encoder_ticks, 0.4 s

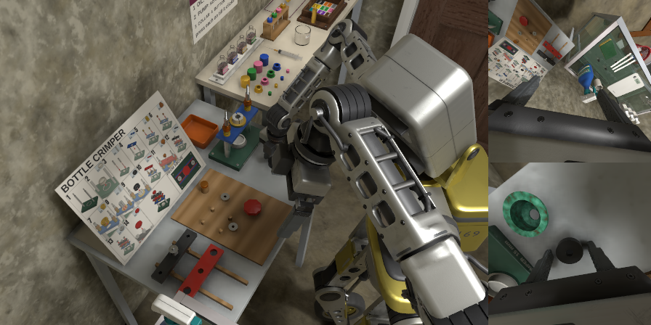R joints 50 87 -95 113 66 -50 -9, 262 -411 794, 0 0 -100, -69 72 0, 66. L joints -19 147 73 101 136 -97 64, 316 119 1349, 29 -1 -96, 0 100 -1, 110. Torso joints 464. Base. Camera 386 533 1953, -1 -63 -78, -100 3 0
2614,3041,965,3338,2797,1478,1951,66,1836,3717,2881,3199,3599,947,2780,110,464,0,0,2048

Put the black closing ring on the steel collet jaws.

2614,3042,965,3338,2799,1477,1949,36,1836,3717,2881,3199,3599,947,2780,110,463,0,0,2048
